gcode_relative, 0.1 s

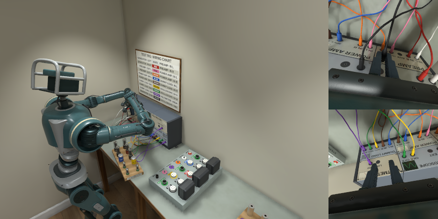R 521 -35 1084, 44 -3 -90, 7 100 0, 28. L 616 244 968, 9 -2 -100, 5 100 -1, 11. Base. Camera -251 -1101 1779, 61 66 -44, 72 -69 -2

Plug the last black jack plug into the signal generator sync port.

T2 G91 G1 X3.5 Y0.0 Z1.6 A0.1 B0.1 C-0.2 S0.4
